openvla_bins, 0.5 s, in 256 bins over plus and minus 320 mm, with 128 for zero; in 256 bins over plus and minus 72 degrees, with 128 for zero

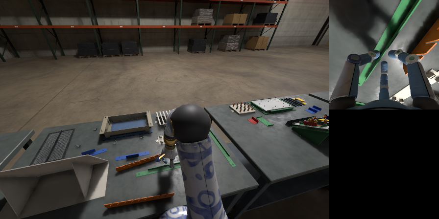R 28 321 753, -1 83 55, -23 -54 81, 23, tips 0 -20 147, 17 10 147, -17 10 147. Base. Head -13 34. Camera 1568, 0 -83 -56

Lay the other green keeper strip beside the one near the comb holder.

128 131 131 128 128 128 43 128 128 128 128 128 128 128 128 128 128 128 128 128 128
